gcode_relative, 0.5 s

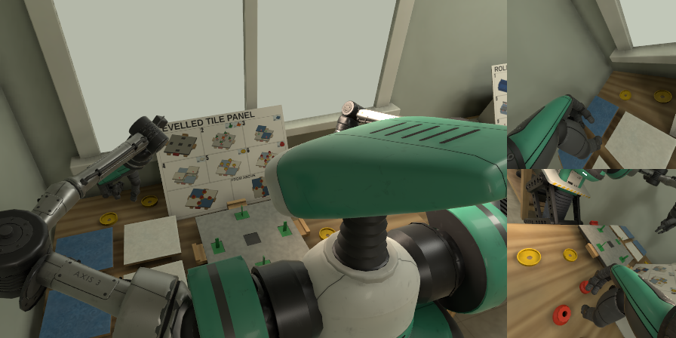R 536 -266 90, 0 -1 -100, -47 88 -1, 26, tips 15 26 125, 23 67 125, 6 67 125, -10 40 66, -21 39 60. L 507 340 218, 1 1 -100, -47 -88 -1, 15, tips 15 -26 124, 15 -68 125, 6 -44 74, -10 -40 66, -21 -39 59. Base. Camera -228 250 798, 76 -25 -60, -32 -95 0

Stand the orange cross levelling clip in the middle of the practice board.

T1 G91 G1 X43.4 Y9.5 Z-4.0 A0.1 B-0.1 C-21.1 S25.5
T2 G91 G1 X0.0 Y0.0 Z0.0 A0.0 B0.0 C0.0 S15.0
